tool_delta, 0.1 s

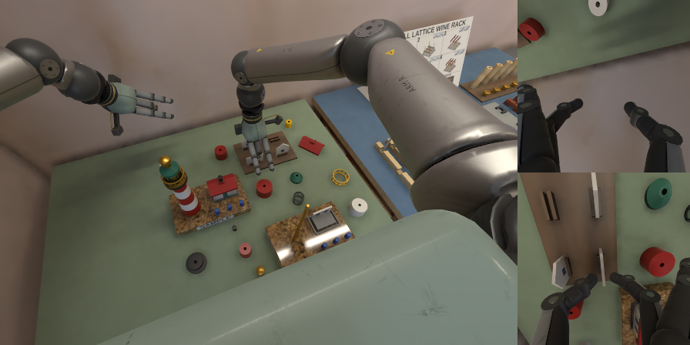R -14 653 507, 3 100 -7, 35 -8 -93, 17, tips 0 -18 144, 23 103 129, 0 17 146, -23 103 129. L -360 501 548, 4 83 56, -100 3 4, 61, tips 0 40 145, 23 -98 133, 0 -39 147, -23 -96 135. Base. Head -21 57. Camera 1532, 0 84 54, 100 0 0

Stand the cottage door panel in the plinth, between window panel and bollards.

R500499508500500500487t500508497i500496504m500487495r500498502 L500500500500500500499t500500500i500496496m500500500r500496496 B500500500
